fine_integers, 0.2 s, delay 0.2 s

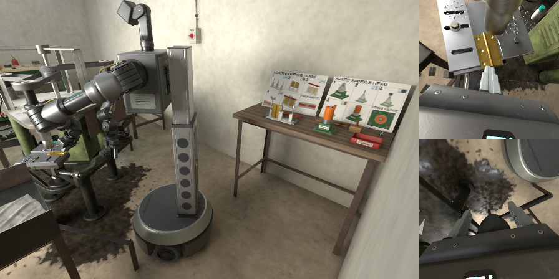R 420 -102 586, 8 13 -99, -86 51 0, 81. L 621 45 704, 62 -17 -76, -27 -96 0, 0. Base. Camera -315 1129 1330, 5 -90 -44, -100 -5 0
42007,-10215,58583,-14823,26180,1142,8146,62104,4455,70413,28416,-3857,10386,0,0,0,0

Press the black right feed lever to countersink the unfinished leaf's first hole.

42300,-8033,63252,-14868,26220,1068,8146,63751,4532,68257,28420,-3860,10371,0,22,1,-4
